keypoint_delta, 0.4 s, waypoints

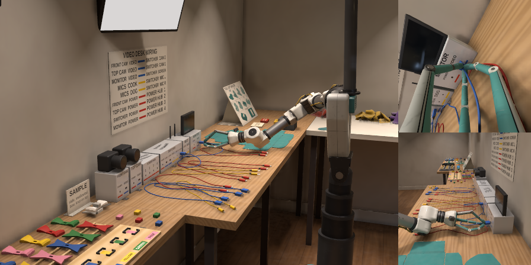R 40 680 2716, -91 23 33, 20 97 -12, 2, tips 0 -10 198, 3 2 198, -7 5 200. Base. Camera 717, 0 22 98, 100 0 0

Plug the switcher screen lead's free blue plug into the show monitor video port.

R494501501498496501501506500t500489504i495495498m503498499 B500499500
